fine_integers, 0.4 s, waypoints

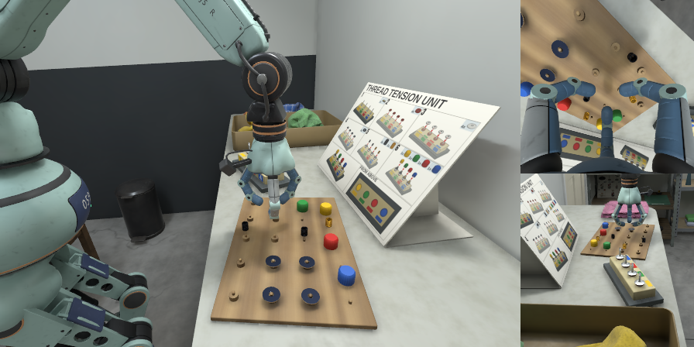R 435 -292 834, 0 1 -100, 37 93 1, 38, tips 0 -27 133, 23 13 133, -24 13 133. Camera 237 -686 1118, 37 83 -43, 90 -43 -5
43539,-29232,83417,-5937,-30791,-136,3797,0,-2688,13281,2339,1346,13292,-2363,1324,13283

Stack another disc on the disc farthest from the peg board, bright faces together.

39573,-36925,80942,-5166,-30987,11,3843,0,-2682,13281,2326,1347,13300,-2406,1351,13247
